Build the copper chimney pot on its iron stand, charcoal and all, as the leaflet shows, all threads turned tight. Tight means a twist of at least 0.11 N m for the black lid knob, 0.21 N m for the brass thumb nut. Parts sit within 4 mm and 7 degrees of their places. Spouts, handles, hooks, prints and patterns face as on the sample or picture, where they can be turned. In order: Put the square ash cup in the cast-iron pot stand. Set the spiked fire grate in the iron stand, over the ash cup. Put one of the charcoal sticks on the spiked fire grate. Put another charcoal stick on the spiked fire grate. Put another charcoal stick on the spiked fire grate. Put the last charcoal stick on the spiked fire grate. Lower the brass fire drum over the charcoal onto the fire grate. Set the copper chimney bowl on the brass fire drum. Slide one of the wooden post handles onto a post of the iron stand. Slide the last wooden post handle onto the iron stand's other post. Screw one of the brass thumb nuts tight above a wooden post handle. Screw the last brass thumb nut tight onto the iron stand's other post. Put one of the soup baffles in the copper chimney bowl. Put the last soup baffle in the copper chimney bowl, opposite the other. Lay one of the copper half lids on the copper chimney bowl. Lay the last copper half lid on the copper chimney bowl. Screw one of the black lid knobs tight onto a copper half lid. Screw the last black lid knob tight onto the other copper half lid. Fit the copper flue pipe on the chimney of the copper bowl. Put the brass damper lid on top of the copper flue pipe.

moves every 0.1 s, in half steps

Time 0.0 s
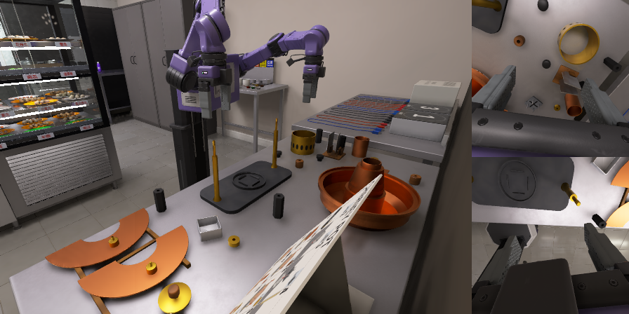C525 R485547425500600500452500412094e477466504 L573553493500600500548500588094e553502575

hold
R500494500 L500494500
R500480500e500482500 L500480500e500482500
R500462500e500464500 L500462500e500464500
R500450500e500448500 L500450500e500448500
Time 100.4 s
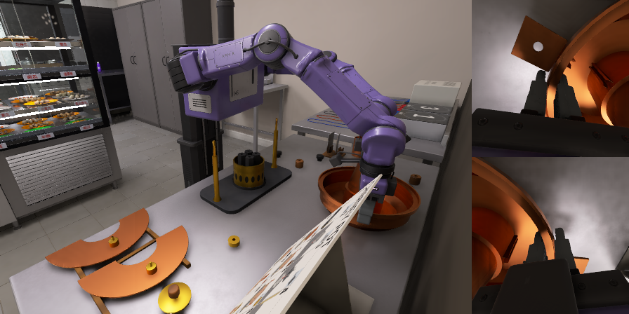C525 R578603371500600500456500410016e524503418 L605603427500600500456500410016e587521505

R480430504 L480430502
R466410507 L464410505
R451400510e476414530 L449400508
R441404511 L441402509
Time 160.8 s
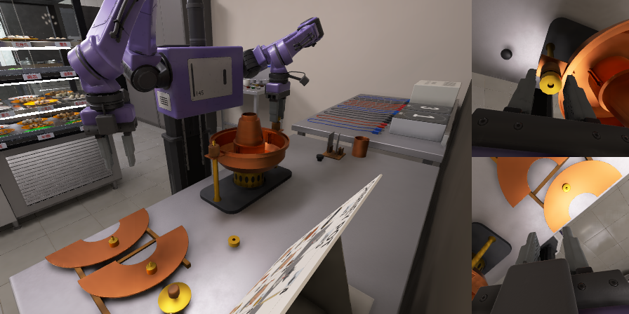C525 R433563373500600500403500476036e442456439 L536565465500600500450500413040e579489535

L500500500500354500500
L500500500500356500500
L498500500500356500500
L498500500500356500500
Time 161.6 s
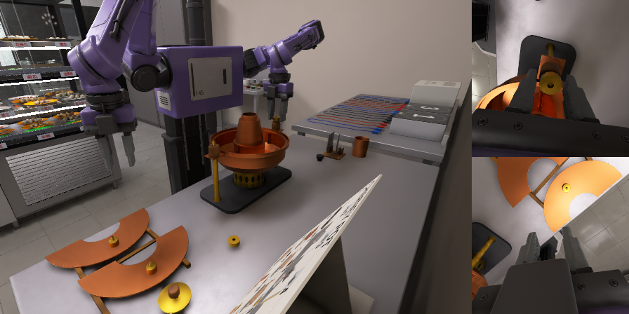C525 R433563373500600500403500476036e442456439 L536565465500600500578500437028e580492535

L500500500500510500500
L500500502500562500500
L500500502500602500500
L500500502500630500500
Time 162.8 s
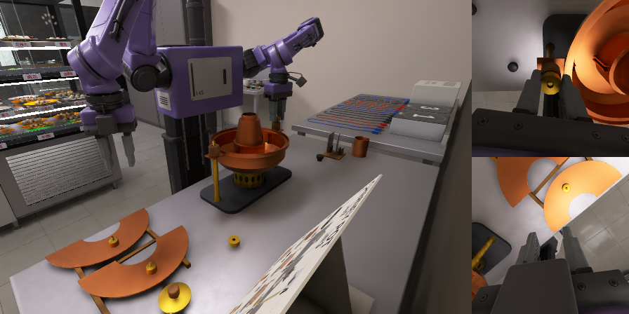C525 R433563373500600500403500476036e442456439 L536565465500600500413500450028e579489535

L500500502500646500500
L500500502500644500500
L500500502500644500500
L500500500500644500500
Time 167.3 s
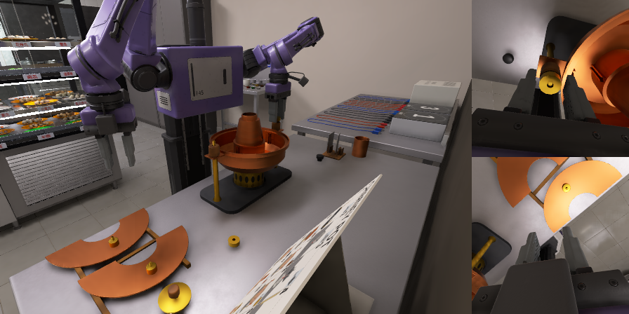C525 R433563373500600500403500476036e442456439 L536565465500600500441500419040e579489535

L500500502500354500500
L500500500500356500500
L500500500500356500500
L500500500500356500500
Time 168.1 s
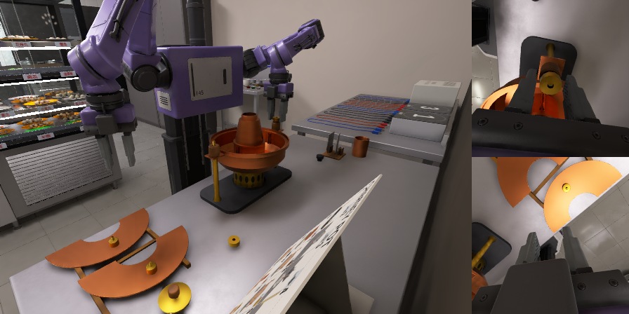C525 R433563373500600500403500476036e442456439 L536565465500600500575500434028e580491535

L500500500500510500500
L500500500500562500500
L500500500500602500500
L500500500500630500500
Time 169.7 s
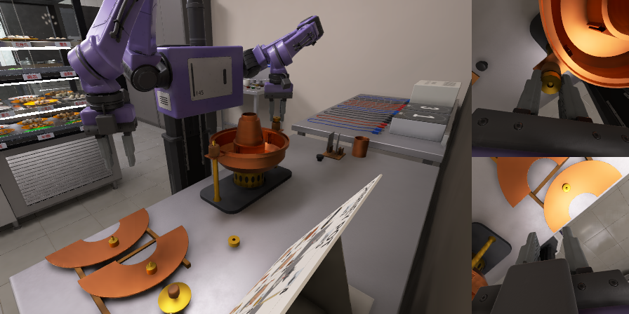C525 R433563373500600500403500476036e442456439 L536565465500600500402500519027e578488534

L500500500500644500500
L500500500500644500500
L500500500500644500500
L500500500500646500500
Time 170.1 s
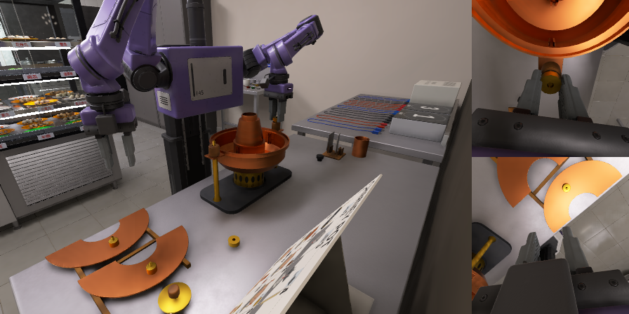C525 R433563373500600500403500476036e442456439 L536565465500600500446500584027e578487534

L500500500500646500500
L500500502500644500500
L500500502500644500500
L498500502500644500500
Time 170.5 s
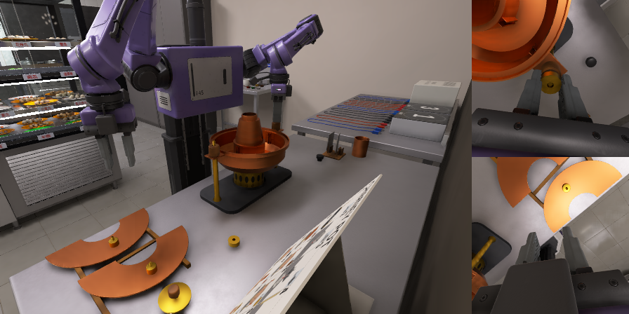C525 R433563373500600500403500476036e442456439 L536565465500600500524500597027e578487535

L498500502500646500500
L500500502500646500500
L500500502500640500500
L500500502500612500500
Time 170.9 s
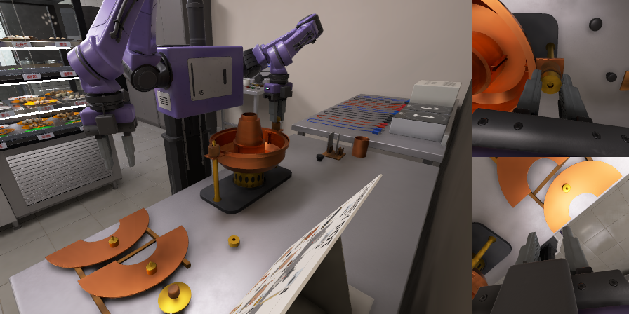C525 R433563373500600500403500476036e442456439 L536565465500600500587500550027e578486535

L500500502500580500500
L500500502500544500500
hold
hold
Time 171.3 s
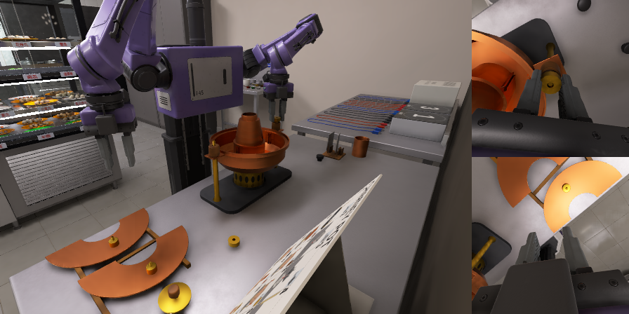C525 R433563373500600500403500476036e442456439 L536565465500600500599500517027e578486535

hold
hold
L500500502500486500500
L500500502500468500513
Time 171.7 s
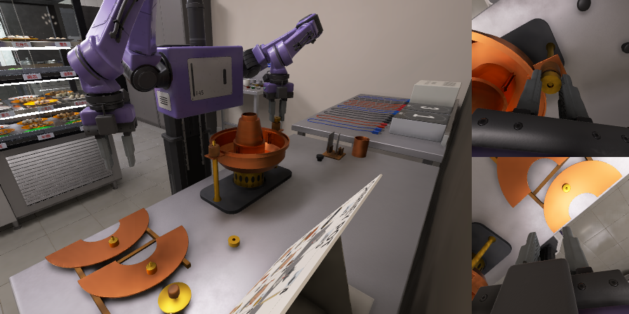C525 R433563373500600500403500476036e442456439 L536565465500600500598500519031e577486535

L500500502500430500500
L500500500500396500500
L500500500500370500500
L500500500500360500500
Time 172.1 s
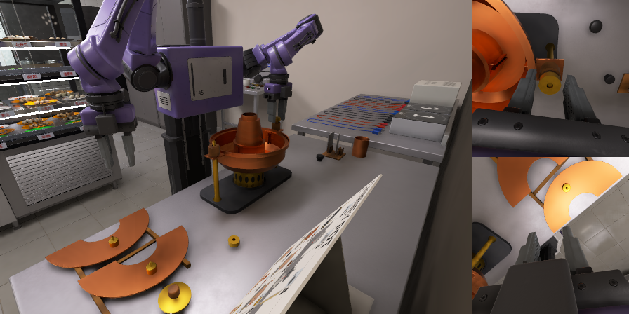C525 R433563373500600500403500476036e442456439 L536565466500600500573500568040e578487535

L500498500500356500500
L500498500500356500500
L500498500500356500500
L500500500500356500500
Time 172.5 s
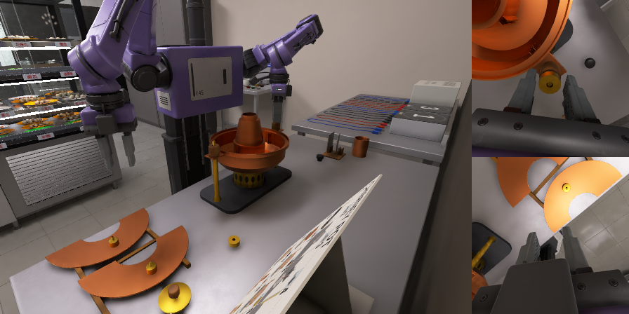C525 R433563373500600500403500476036e442456439 L536565466500600500501500600040e578487535

L500500500500356500500
L500500500500356500500
L500500500500356500500
L500500500500356500500
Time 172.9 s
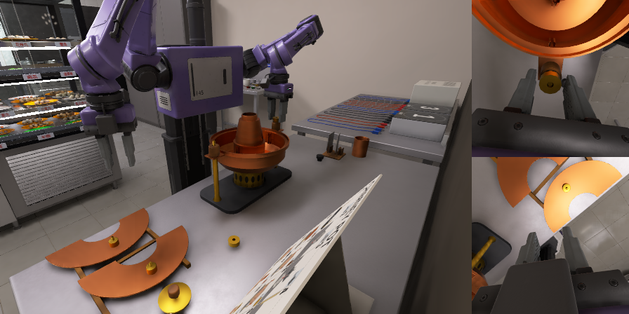C525 R433563373500600500403500476036e442456439 L536565465500600500429500570040e578487534

L500500500500354500500
L500500500500354500500
L500500500500356500500
L500500500500356500500
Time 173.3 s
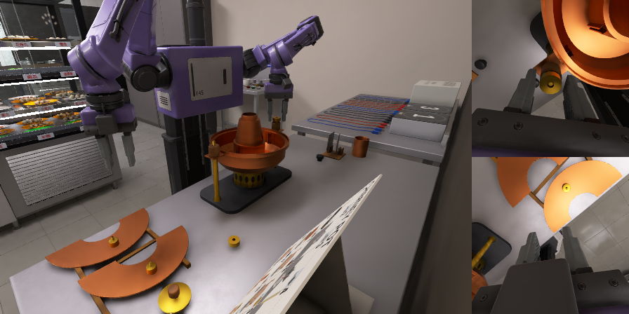C525 R433563373500600500403500476036e442456439 L536565465500600500400500497040e578488534

L500500500500356500500
L500500500500356498500e506512501
L500500500500356498500
L500500500500356498500
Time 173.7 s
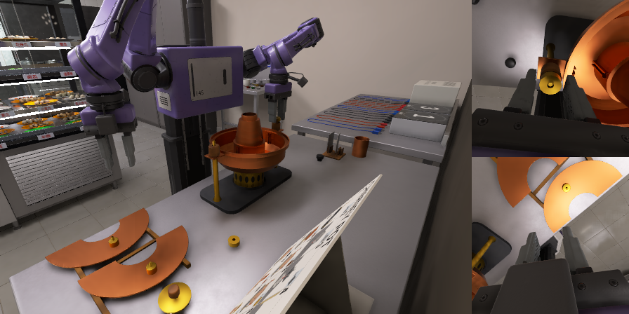C525 R433563373500600500403500476036e442456439 L536565465500600500433500425040e579490534

L498500502500354500500
L498500500500356500500
L500500500500356500500
L500500500500356500500
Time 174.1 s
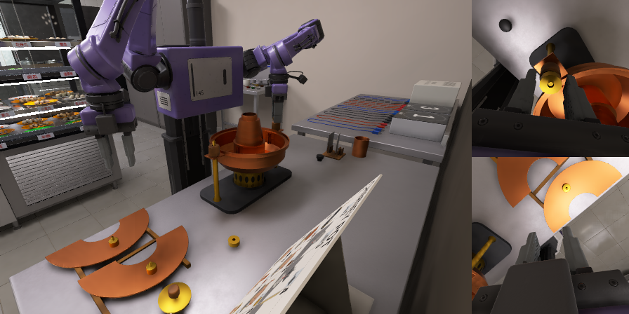C525 R433563373500600500403500476036e442456439 L536565465500600500508500400040e580491535

L500500500500354500500
L500500500500360500500
L500500500500386500500
L500500500500422500477
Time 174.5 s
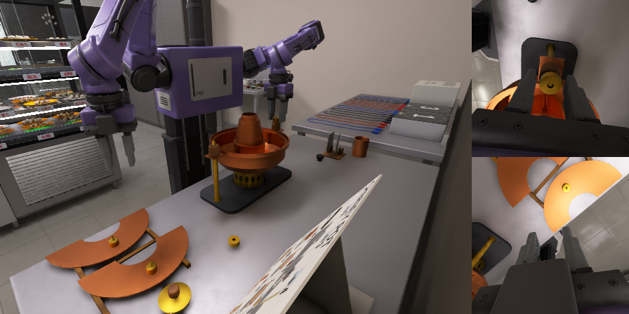C525 R433563373500600500403500476036e442456439 L536565465500600500573500431040e580492535

L500500500500470500500
L500500500500510500500
L500500502500558500500
L500500502500596500500
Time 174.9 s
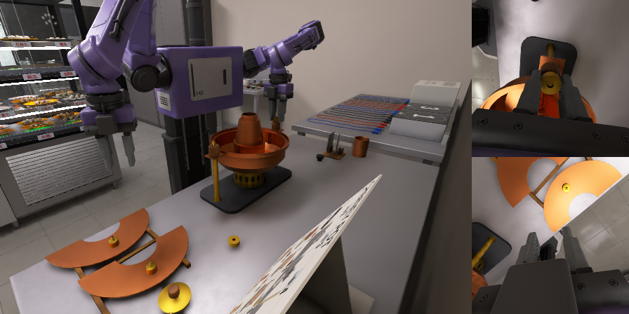C525 R433563373500600500403500476036e442456439 L536565465500600500567500426028e580492535

L500500502500622500500
L500500500500632500500
L500500500500634500500
L500500500500634500500
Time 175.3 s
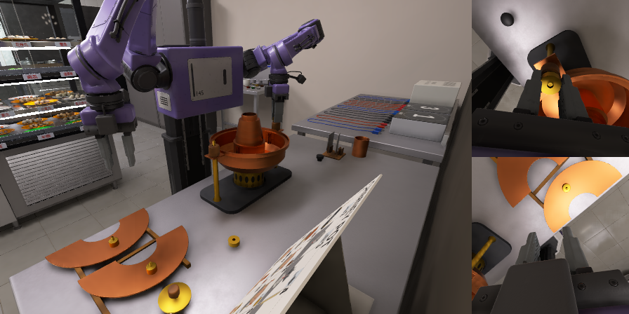C525 R433563373500600500403500476036e442456439 L536565465500600500501500400027e580491535

L500500502500634500500
L500500502500636500500
L500500502500636500500
L500500502500636500500
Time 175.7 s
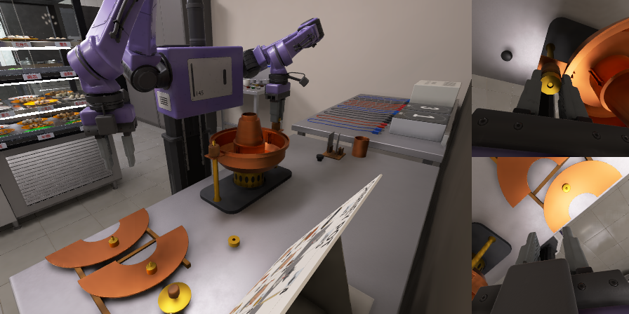C525 R433563373500600500403500476036e442456439 L536565465500600500432500427027e579490535

L500500502500634500500
L500500502500634500500
L500500502500634500500
L500500502500636500500
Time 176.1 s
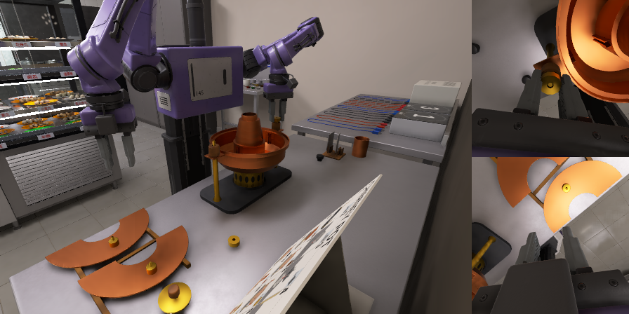C525 R433563373500600500403500476036e442456439 L536565465500600500400500493027e579489535

L500500502500636500500
L500500502500636500500
L500500502500636500500
L500500502500634500500
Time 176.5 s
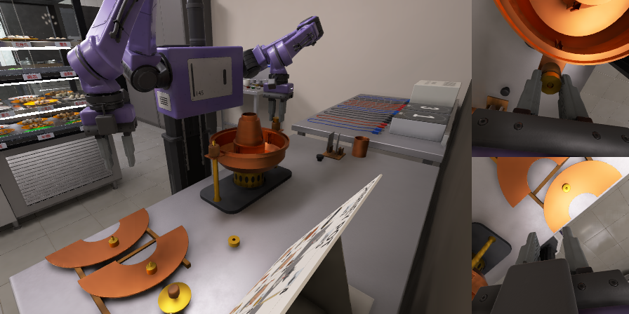C525 R433563373500600500403500476036e442456439 L536565465500600500423500563027e578488535

L500500502500634500500
L500500502500632500500
L500500502500616500500
L500500502500598500500
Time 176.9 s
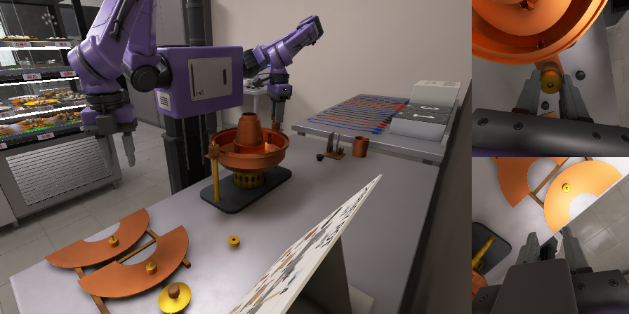C525 R433563373500600500403500476036e442456439 L536565465500600500481500598030e578488535

L498500500500578500500
L498500500500566500500
L498498502500554500500
L500498502500542500500
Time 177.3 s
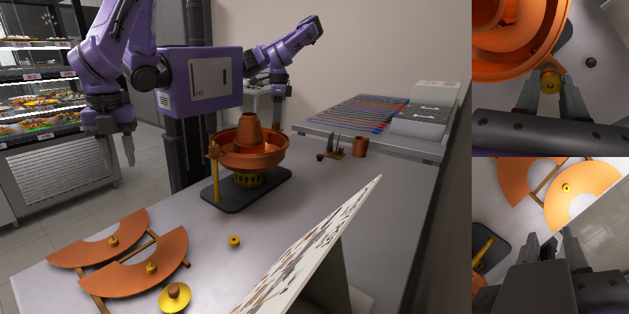C525 R433563373500600500403500476036e442456439 L536565465500600500517500599029e578488535

L500498502500528500500
hold
hold
hold
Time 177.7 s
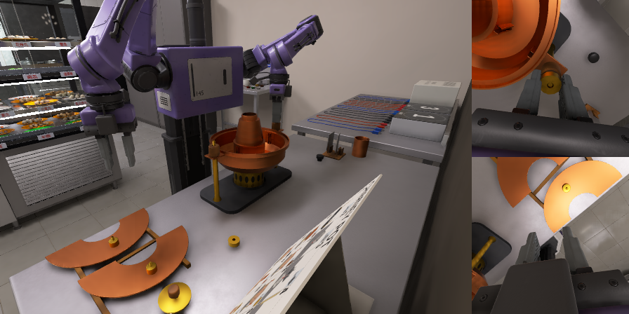C525 R433563373500600500403500476036e442456439 L536565465500600500526500596028e578488535

hold
L500500502500506500500
L500500502500512500500
L500500502500522500500
L500500502500528500500
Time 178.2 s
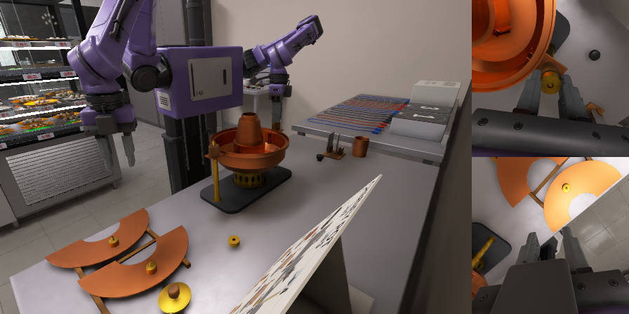C525 R433563373500600500403500476036e442456439 L536565465500600500534500594028e578488535

L500500502500530500500
L500500502500528500500
L500500502500528500500
L498500502500524500500
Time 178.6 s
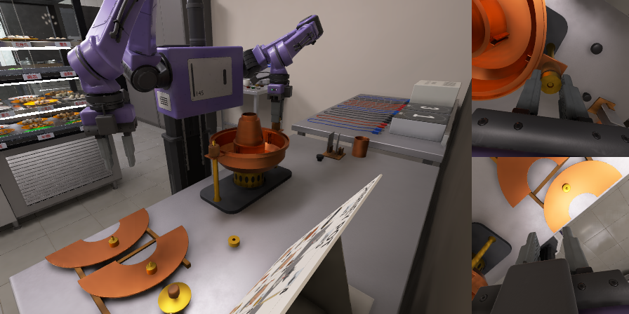C525 R433563373500600500403500476036e442456439 L536565465500600500546501589028e578487535

hold
hold
hold
hold
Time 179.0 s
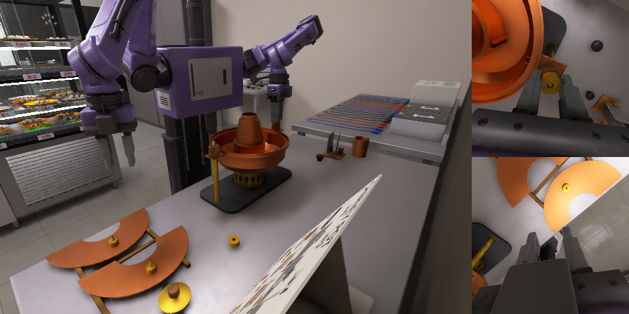C525 R433563373500600500403500476036e442456439 L536565465500600500550501586028e578487535

L500500502500504500512
hold
hold
hold
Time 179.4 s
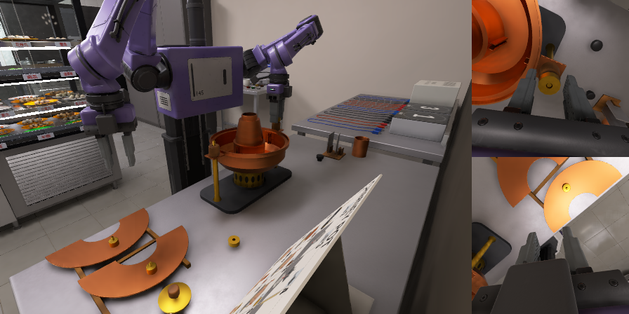C525 R433563373500600500403500476036e442456439 L536565466500600500552501586040e578487535

R506504500500496500514 L506488500500496500500
R518510499500488500500 L514472501500490500500
R536522497500476500500 L532456503500480500500
R556532493500466500500 L557452509500470500500
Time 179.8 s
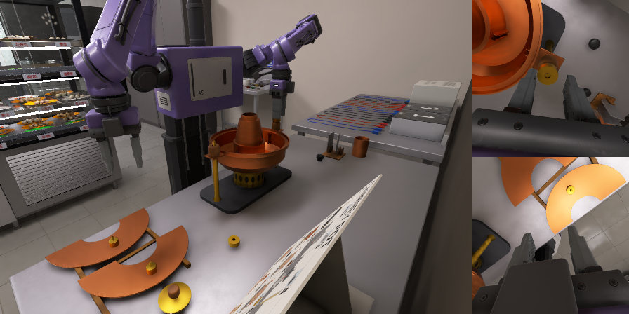C525 R436565373500600500405500468050e443457438 L539561466500600499546501589040e578487537

R570540492500458500500 L577462512500462500500
R576542492500452500500 L590484515500458500500
R579544489500450500500 L595504514502456500500
R578544492500450500500 L596518516502456500500
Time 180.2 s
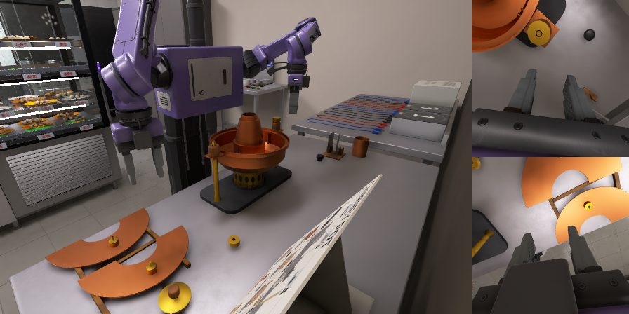C525 R448572371499600500417500445050e445460434 L553558468499600500524501597040e579488546

R577544490500450498500 L595524514502456500500
R578544492500450498500 L594528514500456498500
R580544491500450498500 L584526515500460498500
R580544491500450500500 L569520512500466498500
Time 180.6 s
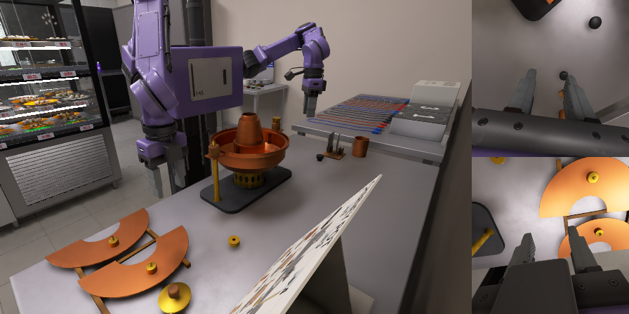C525 R461579370500600500436500423050e448464428 L568562470500600499500501600040e580492552

R579544489498452500500 L547514508500476500500
R577546490498452498500 L526508504
R577546490500452498500e534540473
R578546492500450498500
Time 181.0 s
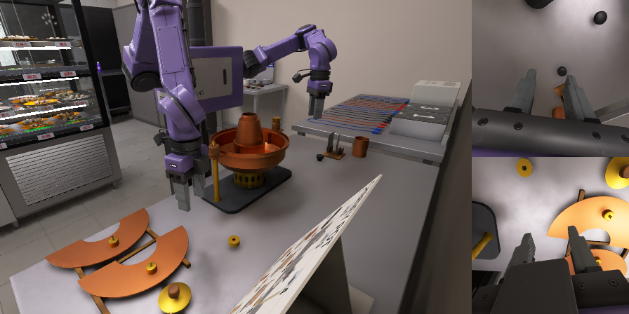C525 R473587368500600500459500409050e453470423 L572564471499600500492500600040e581494553

R578544492500450500500
R578544492500450500500
R578544492500450500500
R575544490500452498500
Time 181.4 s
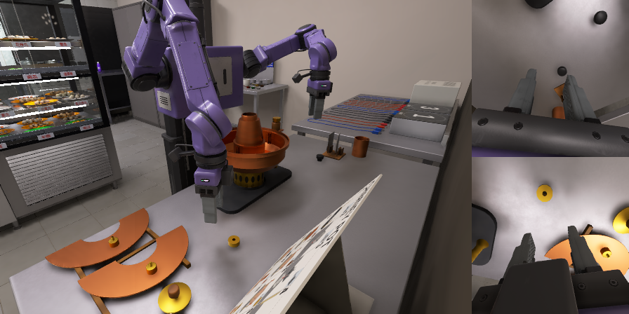C525 R486594366499600501486500401050e459478419 L572564471500600500492500600040e581494553

R570540492500456498500
R558532493498464498500
R540522495498474500500
R522512498
